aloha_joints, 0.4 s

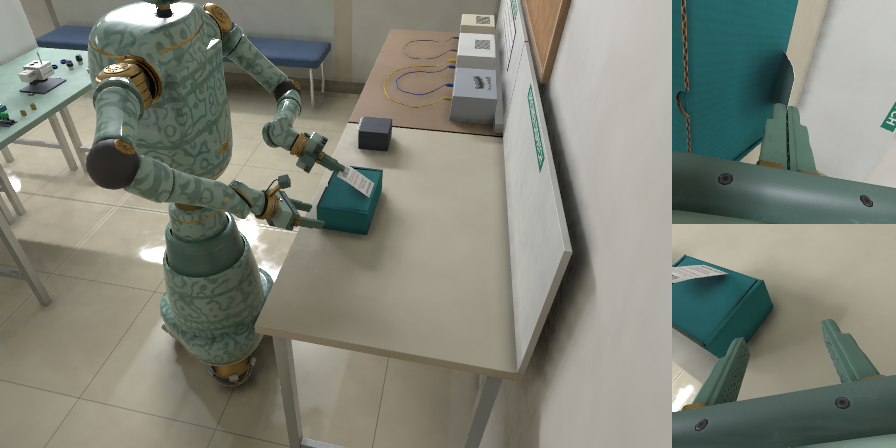R joints 98 67 -133 116 -30 -18 -61, 489 -244 158, 68 52 -52, 61 -79 0, 68. L joints 47 16 -80 104 14 -101 22, 506 8 142, 89 -3 -46, 46 -1 89, 0. Torso joints 379. Base. Camera 772 -1173 919, -18 75 -63, 98 22 -2
[0.822, 0.273, -1.404, 1.816, 0.238, -1.758, 0.386, 0.00, 1.712, 1.166, -2.329, 2.018, -0.517, -0.307, -1.067, 0.62, 0.379, 0.000, 0.000, 0.000]

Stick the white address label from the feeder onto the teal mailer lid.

[0.788, 0.279, -1.458, 1.789, 0.175, -1.733, 0.438, 0.00, 1.711, 1.166, -2.329, 2.018, -0.517, -0.307, -1.067, 0.62, 0.379, 0.000, 0.000, 0.000]
